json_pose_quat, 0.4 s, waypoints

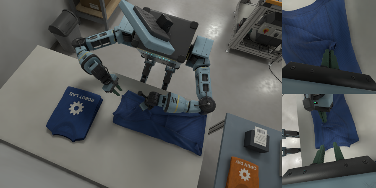R 456 -155 167, 0 52 -85, 100 1 0, 28. L 444 20 42, -3 -27 -96, -86 49 -12, 3. Base. Camera 859 118 1159, -41 -12 -91, -36 93 4
{"right": {"position": [0.456, -0.155, 0.167], "rotation": [0.191, -0.676, -0.686, -0.191], "gripper": 0.028}, "left": {"position": [0.444, 0.020, 0.042], "rotation": [0.080, 0.490, -0.861, 0.113], "gripper": 0.003}, "base": [0.000, 0.000, 0.000]}

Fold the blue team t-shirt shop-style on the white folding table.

{"right": {"rotation": [0.191, -0.676, -0.686, -0.190]}, "left": {"position": [0.435, 0.008, 0.038], "rotation": [0.079, 0.498, -0.856, 0.113], "gripper": 0.006}}
